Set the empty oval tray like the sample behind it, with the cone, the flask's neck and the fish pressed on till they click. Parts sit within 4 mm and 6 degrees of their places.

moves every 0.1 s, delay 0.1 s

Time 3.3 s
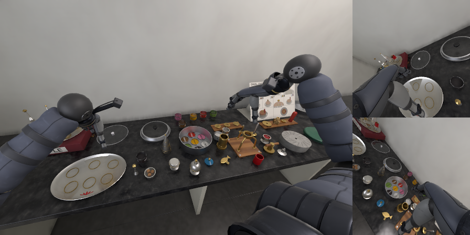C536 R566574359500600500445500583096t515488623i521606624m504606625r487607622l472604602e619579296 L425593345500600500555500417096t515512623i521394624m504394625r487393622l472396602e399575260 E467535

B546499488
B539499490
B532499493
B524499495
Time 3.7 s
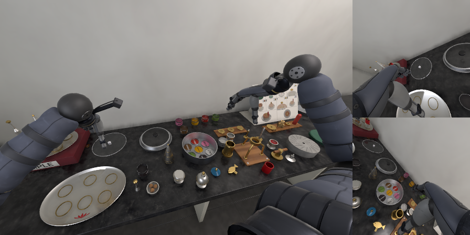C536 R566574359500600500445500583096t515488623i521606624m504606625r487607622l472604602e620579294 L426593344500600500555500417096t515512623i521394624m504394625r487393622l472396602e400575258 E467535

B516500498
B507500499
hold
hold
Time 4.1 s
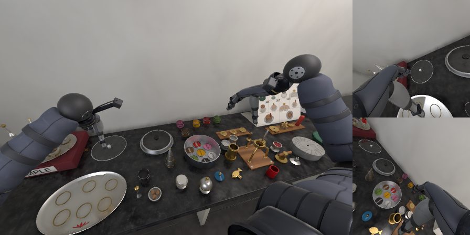C536 R566574359500600500445500583096t515488623i521606624m504606625r487607622l472604602e619579295 L426593344500600500555499417096t515512623i521394624m504394625r487393622l472396602e399575260 E467535

hold
hold
hold
hold
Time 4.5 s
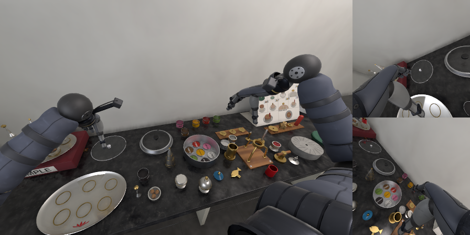C536 R566573359500600500445500583096t515488623i521606624m504606625r487607622l472604602e619579296 L425593345500600500555500417096t515512623i521394624m504394625r487393622l472396602e398575261 E467535

hold
hold
hold
hold
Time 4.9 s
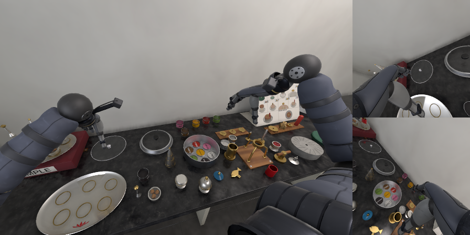C536 R566573359500600500445500583096t515488623i521606624m504606625r487607622l472604602e619579296 L425593345500600500555500417096t515512623i521394624m504394625r487393622l472396602e398575261 E467535

E499512
E498535
E496558
E495565
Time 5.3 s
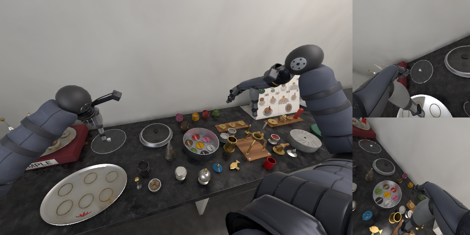C540 R566572360500600500444500583096t515488623i521606624m504606625r487607622l472604602e619577297 L425591345500600500556500417096t515512623i521394624m504394625r487393622l472396602e398573261 E467540

E496550
hold
hold
hold
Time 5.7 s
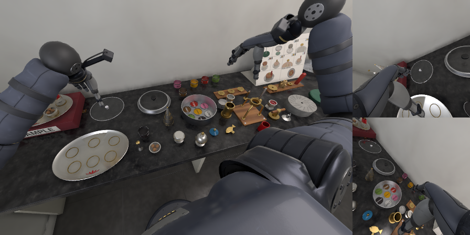C552 R563568363500600500443500582096t515488623i521606624m504606625r487607622l472604602e617573301 L423587346500600500557500418096t515512623i521394624m504394625r487393622l472396602e398569261 E466552

hold
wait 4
Li501500500m501500500r500516501l500505502
Li502500500r500543492l502529507
Li502500500m502500500r502561465l506557491
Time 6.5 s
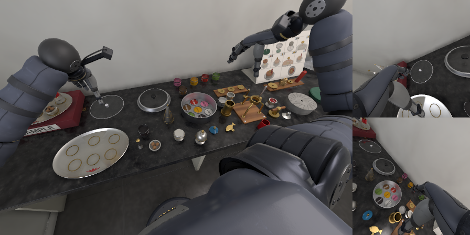C553 R563567363500600500443500582096t515488623i521606624m504606625r487607622l472604602e617573302 L423587346500600500557500418096t515512623i522395624m505394625r487404623l472400604e398569261 E466552

Lr503546448l507557463
Ll504531455
Ll500507469
Ll500500490
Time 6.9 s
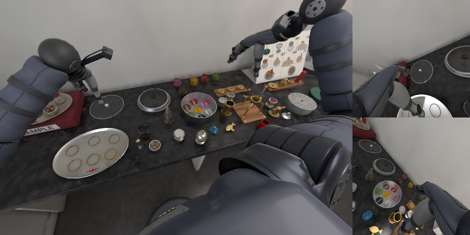C553 R563567363500600500443500582096t515488623i521606624m504606625r487607622l472604602e617573302 L423587346500600500557500418096t515512623i523394624m506394625r490460571l478462567e398569261 E466552

Lr500499496l501499495
L498501499
L493503497499500498500r500500498l500500499
L484507494499501495500r500500499l500500499e493513489
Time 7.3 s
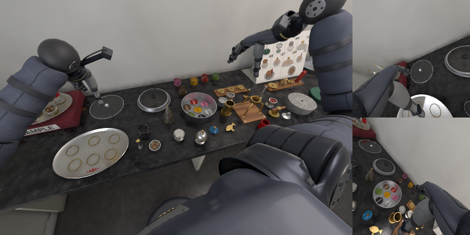C553 R563567363500600500443500582096t515488623i521606624m504606625r487607622l472604602e617573302 L422587345501600499557499418096t515512623i523394624m506394625r490460567l479461560e397569261 E466552

L474512489499502493500l501500500e490522482
L464516484499502492500l500499500e487526475
L454520478499501491500e485529468
L445523471500501492500e485532461
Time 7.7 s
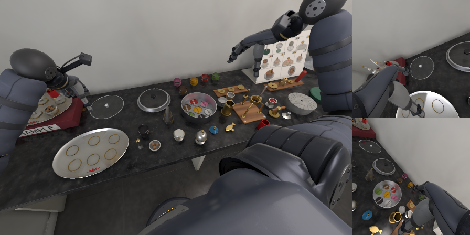C553 R563567363500600500443500582096t515488623i521606624m504606625r487607622l472604602e617573301 L408594339513599498554491417096t515512623i523394624m506394625r490460566l479461560e392580250 E466552

L437525463501500493500e485533453
L432526454502500495500l500501500e486531447
L429525446502499497500e489528443
L428522440502498500500e492522442
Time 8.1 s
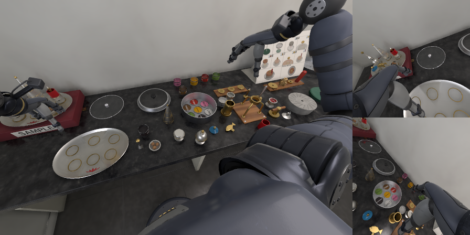C553 R563567363500600500443500582096t515488623i521606624m504606625r487607622l472604602e617573302 L380605320521598500554489416096t515512623i523394624m506394625r490460566l478461560e386593228 E466552

L431518436501498504500e494516442
L437513434501499506500e496510444
L444506436500499508500e497505448
L452500441499499509500e498500455
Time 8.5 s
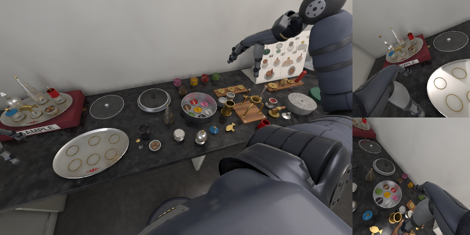C553 R563567363500600500443500582096t515488623i521606624m504606625r487607622l472604602e617573302 L355611295515599502556494417096t515512623i523394624m506394625r490460566l478461560e385598210 E466552

L461497449499499509500e499497462
L470495459498500508500e500496470
L480495471498500506500e500496480
L489496484499500504500e500497489
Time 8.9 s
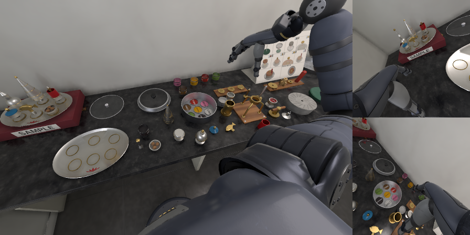C552 R563567364500600500443500582096t515488623i521606624m504606625r487607622l472604602e617573302 L339609274502600501557499418096t515512623i523394624m506394625r490460566l478461560e385597193 E466552

L495498494
L499500499
hold
hold
hold
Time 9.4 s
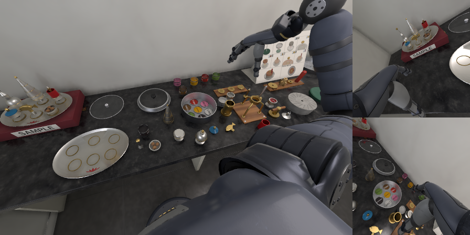C553 R563567363500600500443500582096t515488623i521606624m504606625r487607622l472604602e617573302 L337608271500600500557500418096t515512623i523394624m506394625r490460566l478461560e385596189 E466552

Rr500499500
Ri501500500m501500500r500482501l500495503 L500500500
Ri502500500r501452490l503467506
Ri502500500m502500500r502439461l507440489
Rr502458450l507444459
Rr501484463l502473455
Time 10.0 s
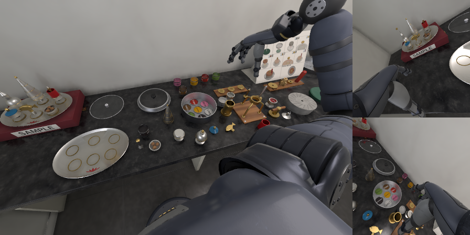C553 R563567363500600500443500582096t515488623i523605624m506606625r489546596l477553600e617573302 L337608271500600500557500418096t515512623i523394624m506394625r490460566l478461560e385596189 E466552

Rr501498482l501496474
hold
R501500500t500503501i500494501m500497500r500500495l501500496
R509500500500502500500t500511501i500485501m500488500
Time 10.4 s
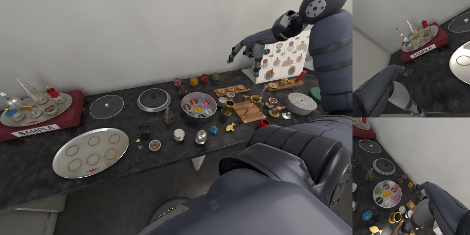C553 R563567363500600500443500582096t515488623i523606624m506606625r490540568l479539564e617573302 L337608271500600500557500418096t515512623i523394624m506394625r490460566l478461560e385596189 E466552

R520500501500504500500t500511501i500486501m500488500
R535500502500507500500t500512500i501489500m500488500l500500499
R546500503500510500500t500511500i501489500m500488500
R552500503500511500500t500512500i500489500m500488500
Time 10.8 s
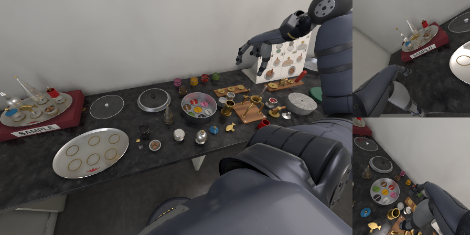C553 R572567364500600500448500585076t515500624i523589626m506593625r490540566l479539560e618576300 L337608271500600500557500418096t515512623i523394624m506394625r490460566l478461560e385596189 E466552

R554500504500511500500t500513500i500489500m500488500e502506490
R554500504500511499500t500511500i500488500m500488500e505500487
R554500503500511499500t500510500i500494500m500488500e506496487
R555500503500512499500t500509500i500495500m500495500e505496490
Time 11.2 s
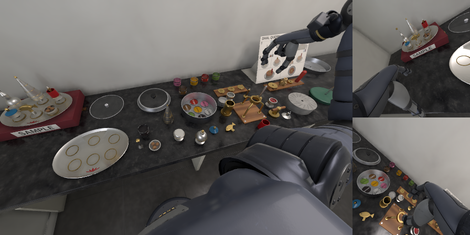C553 R594567366499600500463500593046t515515624i524575626m506577625r490540566l479539560e618579295 L337608271500600500557500418096t515512623i523394624m506394625r490460566l478461560e385596189 E466552

R554502504500512499500t500503500m500496500
R553508504500512499500t500503500
R552514504500512500500t500506499i499495499m500495499l500500499
R549521503500512500500t500502500i500499500m500499500
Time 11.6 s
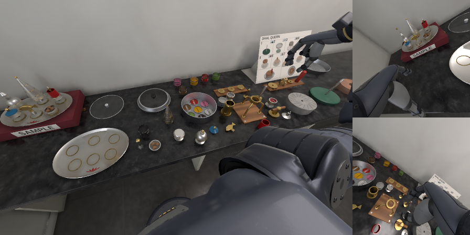C553 R618569368500600500480500598033t515522625i524570626m506570625r490540566l479539560e620578292 L337608271500600500557500418096t515512623i523394624m506394625r490460566l478461560e385596189 E466552

R545528503500512499500
R539536503500511499500e500510486
R533542503500510499500i500501500l501500500
R528547502500510499500
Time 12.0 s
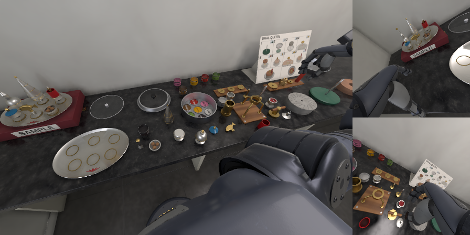C553 R637580369499600500497500600029t515525624i524569626m506569625r490540566l478539559e620581288 L337608271500600500557500418096t515512623i523394624m506394625r490460566l478461560e385596189 E466552

R524548502501509499500
R522549502501509499500
R522549502500509499500
R522549501500509500500
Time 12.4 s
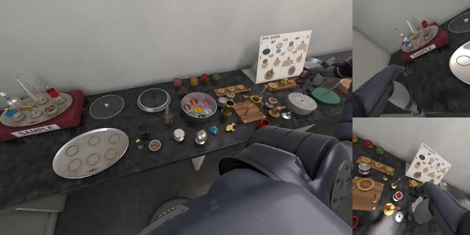C553 R650604370500600500512500599030t515524625i524569626m506569625r490540566l479539559e617590282 L337608271500600500557500418096t515512623i523394624m506394625r490460566l478461560e385596189 E466552

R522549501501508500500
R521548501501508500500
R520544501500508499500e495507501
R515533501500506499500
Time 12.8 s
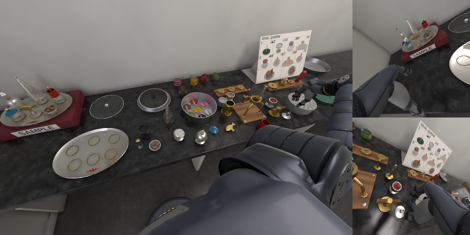C553 R658622371499600500523500597030t515524625i524569626m506569625r490540566l479539559e615594282 L337608271500600500557500418096t515512623i523394624m506394625r490460566l478461560e385596189 E466552

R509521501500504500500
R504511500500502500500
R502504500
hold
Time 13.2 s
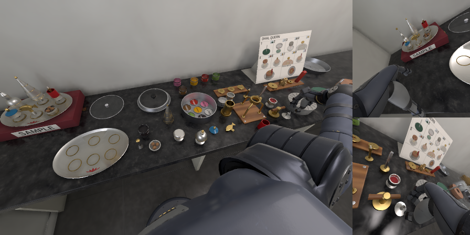C553 R663633371499600500529501596030t515524625i524569626m506569625r490540566l479539559e614595283 L337608271500600500557500418096t515512623i523394624m506394625r490460566l478461560e385596189 E466552

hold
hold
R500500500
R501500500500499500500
